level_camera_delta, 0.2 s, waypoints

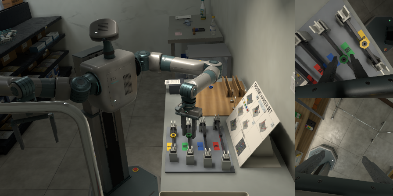R -509 691 978, 0 100 0, -97 0 -26, 128. L 151 884 1236, 0 100 0, -82 0 57, 44. Base. Camera 974, -4 47 88, 100 8 0

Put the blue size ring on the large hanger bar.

R500500500500500500500 L500492500500500500500 B500500500
